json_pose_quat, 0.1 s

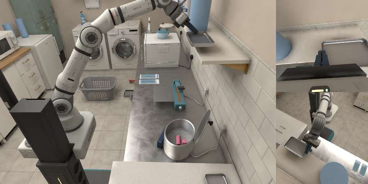R 247 -709 635, -1 -74 -68, -100 1 0, 2. Camera -679 -495 918, 81 8 -58, 6 -100 -6
{"arm": {"position": [0.247, -0.709, 0.635], "rotation": [0.287, 0.646, -0.649, 0.281], "gripper": 0.002}}

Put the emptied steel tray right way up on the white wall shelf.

{"arm": {"position": [0.249, -0.754, 0.622], "rotation": [0.291, 0.644, -0.648, 0.285], "gripper": 0.000}}
